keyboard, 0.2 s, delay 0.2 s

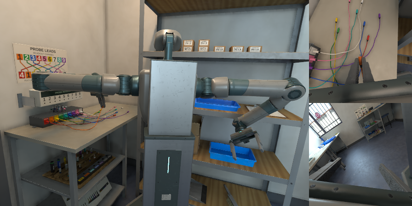R 508 416 803, -25 33 -91, -69 60 41, 128. L -403 311 1310, 2 87 49, 100 0 -3, 11. Base. Camera 1235, 1 20 98, 100 -4 0

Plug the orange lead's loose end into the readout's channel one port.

L> a26 r9 s22 q8 x11
